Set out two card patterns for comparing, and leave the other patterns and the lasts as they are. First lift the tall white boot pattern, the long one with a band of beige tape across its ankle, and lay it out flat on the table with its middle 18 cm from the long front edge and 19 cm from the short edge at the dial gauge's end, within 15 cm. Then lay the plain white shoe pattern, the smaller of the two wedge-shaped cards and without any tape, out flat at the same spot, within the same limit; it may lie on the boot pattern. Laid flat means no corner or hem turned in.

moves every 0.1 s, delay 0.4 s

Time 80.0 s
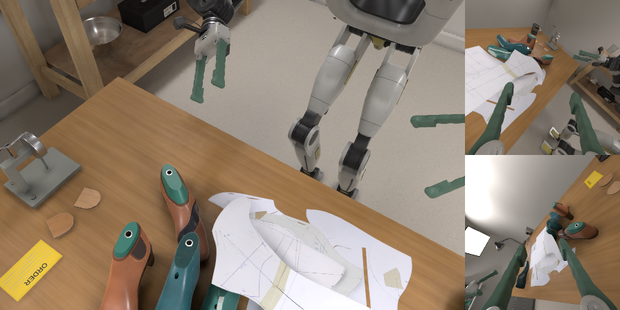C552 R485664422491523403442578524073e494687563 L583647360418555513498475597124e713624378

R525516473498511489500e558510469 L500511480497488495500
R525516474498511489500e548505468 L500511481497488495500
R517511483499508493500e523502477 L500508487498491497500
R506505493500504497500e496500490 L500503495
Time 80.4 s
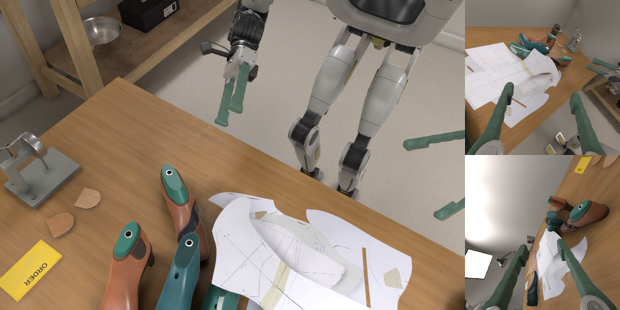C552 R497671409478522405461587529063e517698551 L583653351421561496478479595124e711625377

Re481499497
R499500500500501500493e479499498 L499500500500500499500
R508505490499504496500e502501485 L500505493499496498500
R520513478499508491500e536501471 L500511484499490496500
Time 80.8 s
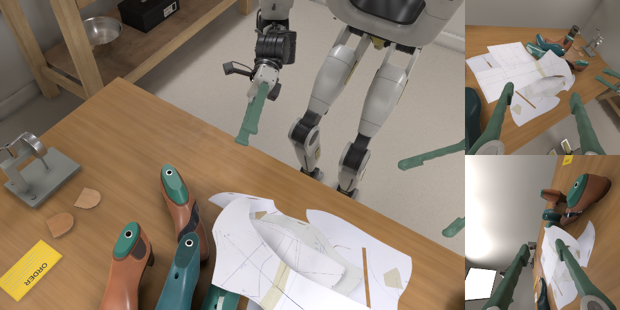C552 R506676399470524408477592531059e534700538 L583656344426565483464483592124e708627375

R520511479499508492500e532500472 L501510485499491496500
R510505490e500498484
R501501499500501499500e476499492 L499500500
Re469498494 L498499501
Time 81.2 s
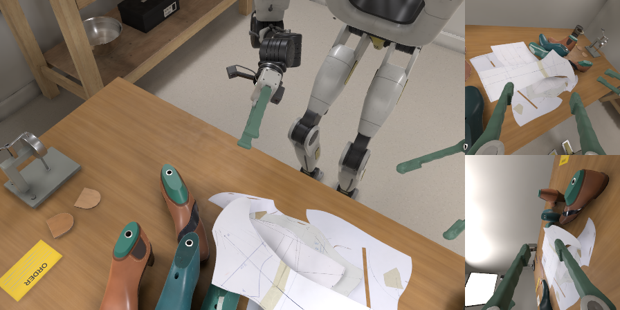C552 R508678397467524409483593531052e529700535 L582658342429567479459485590124e707627374

Re469497493
R505503494500502498494e485497487 L501503495499498499500
R516511482499507492500e521498475 L501508488498492497500
R522514477498509490500e536498469 L500509484498490496500
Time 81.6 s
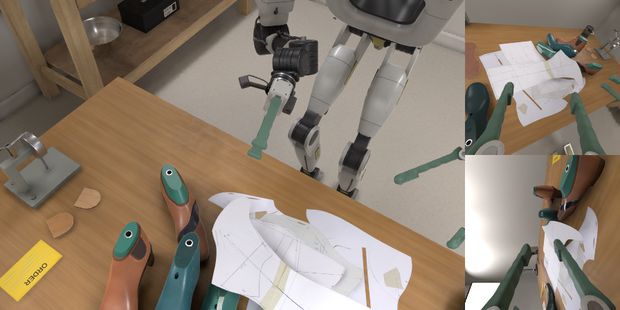C552 R512680393463525410489595531052e532700527 L582660339432568474454487588124e703629372

R516509485e514497477 L501507490499494498500
R504502495500502498500e487496485
R499500501e475495488 L499499501
Re474495489 L499499501
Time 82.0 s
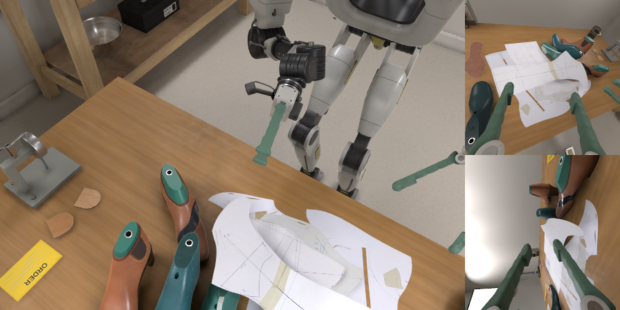C552 R516683388460526412498596530046e528699521 L582662336436570468447490584124e701630371

R500500500501499500493e476494488
R506508490500503497500e495495483 L501504494500496498500
R516520476498507492492e523495476 L500509485499491496500e487496491
R517530471497508492500e530496478 L500512481498488495500e485493489
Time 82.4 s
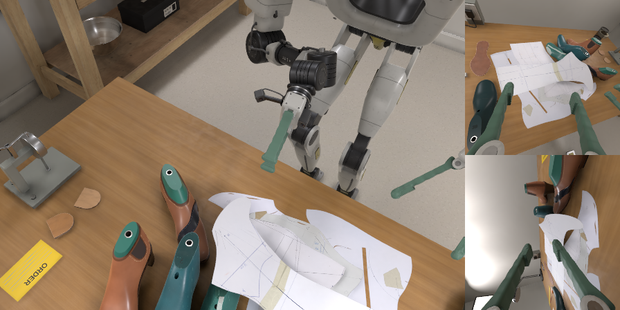C552 R518684386457527414502596529046e527697513 L582662334437570466445491583124e699631370

R507535474497505496500 L502511481497489496500e485493491
R499533481497502499500 L500508486498491496500e487494491
R495526488 L499506489498493497500e488495493
R496516493499500500500 L500504493499495498500e492496495
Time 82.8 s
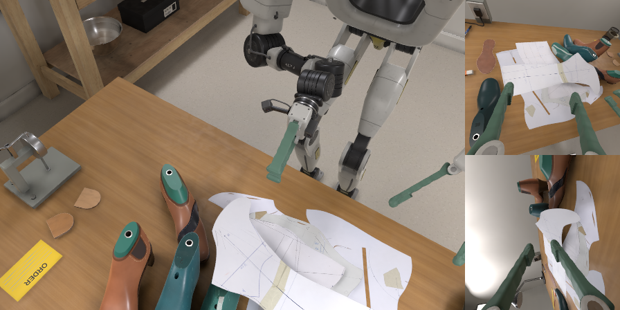C552 R522690379454528416511596527038e525695506 L582665330443572460438494578124e696630369

R498507497
L501500499
R500500501
hold
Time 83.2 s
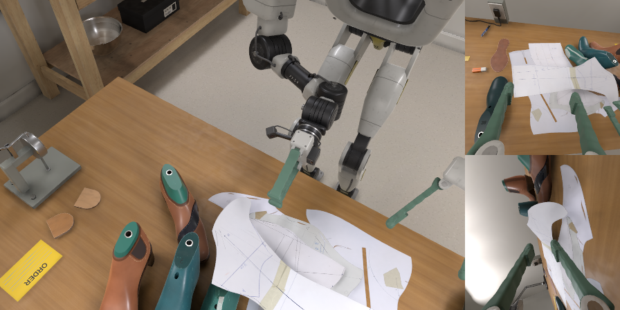C552 R522702372451526417513597523038e529694502 L582669324452573451428500570124e690627365

hold
R496506494
R492513488500499500500
R489517485
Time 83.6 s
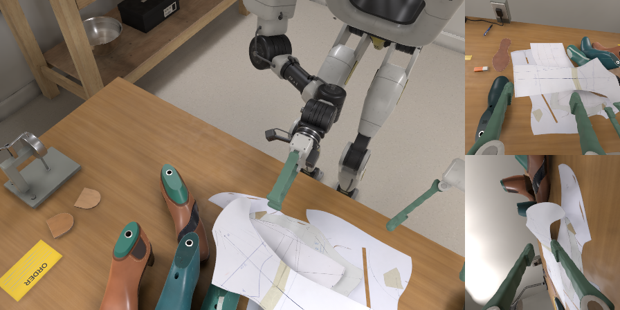C552 R522703371451526417513597522038e529694502 L583669324453573451428500569124e689627364

R488518484e488495491
R488514482500499499500e487493487
R488509481e487492486
R490504481e491492485
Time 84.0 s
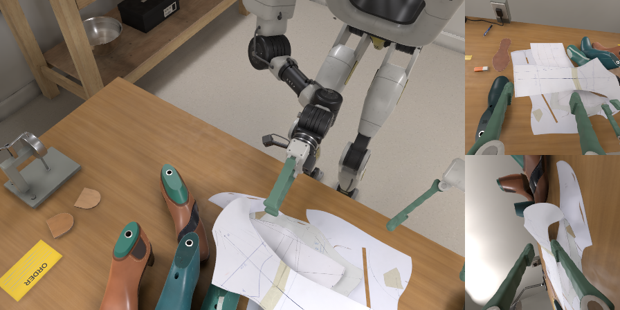C552 R519707368452526416513597522038e528694501 L583669324453573451428500569124e689627364

R490501482e491491484
R491500483e493492486
R492500485
R495500491
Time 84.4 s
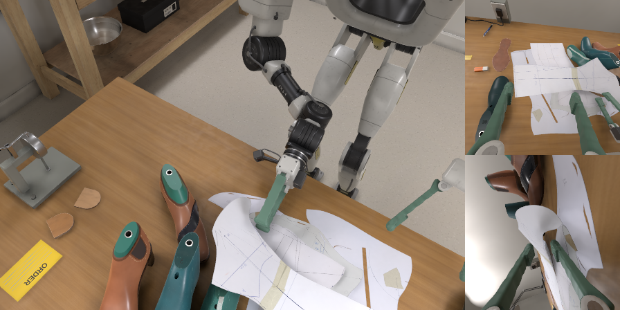C552 R514712361452526416513597522038e524691496 L583669324453573451428500569124e689627365

hold
hold
R500500501500500500463
R500500500
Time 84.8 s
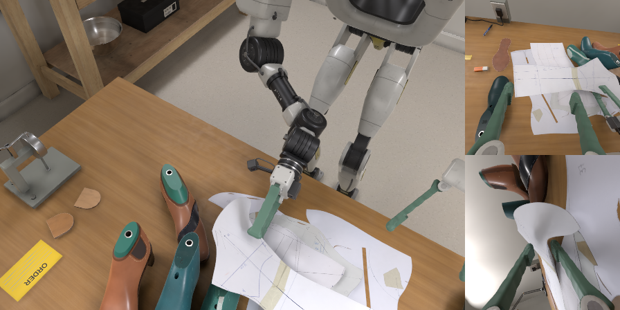C552 R510712354452526416513597522038e521688490 L583669324453573451428500569124e689627364

hold
hold
hold
hold
hold
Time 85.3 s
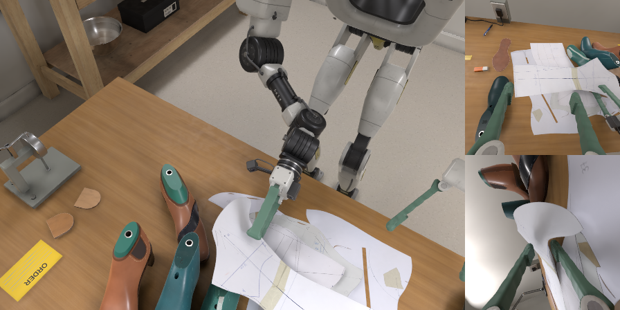C552 R510712354453526416513597522034e521688489 L583669324453573451428500569124e689627364

hold
hold
hold
R500498500500500501500
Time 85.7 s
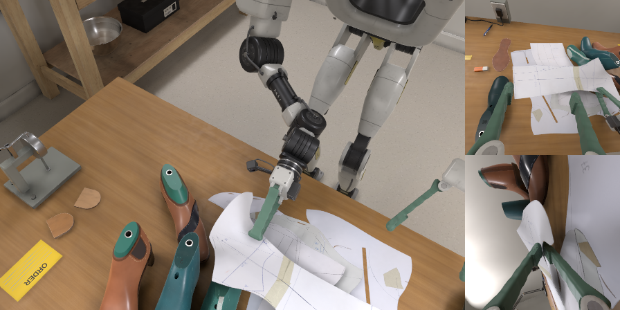C552 R510712353453526416513597522002e521687489 L583669324453573451428500569124e689627364

R500488501497500502500
R500475501494500503500
R500461502491500505500
R499450502488500506500
R497446505489499505500
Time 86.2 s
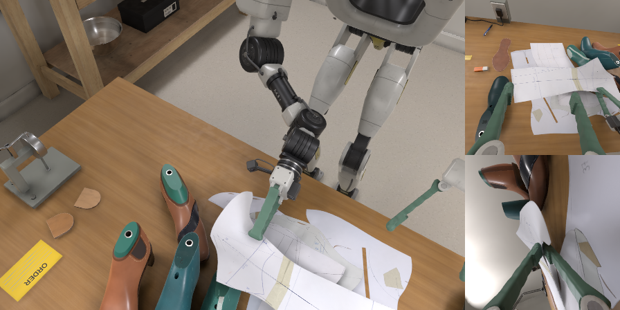C552 R510712354452526416513597522002e521687489 L583669324453573451428500569124e689627364

R494445508490498504500e479497504
R491446511492498502500e474496505
R489447513494497500500
R488447514495497499500
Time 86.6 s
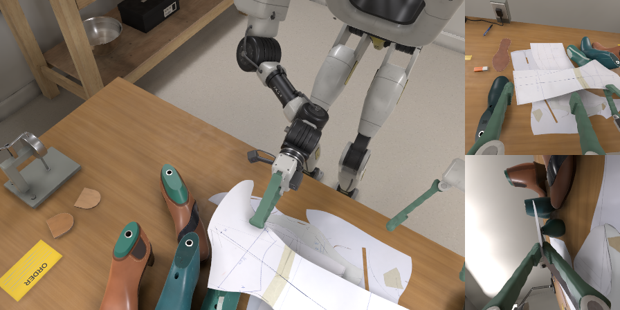C552 R510699354452515414508599513002e518687490 L583669324453573451428500569124e689627364

R487447514495497499500
R487448514495497499500e475492504
R487448515495497499500e474490503
R487448515496497499500
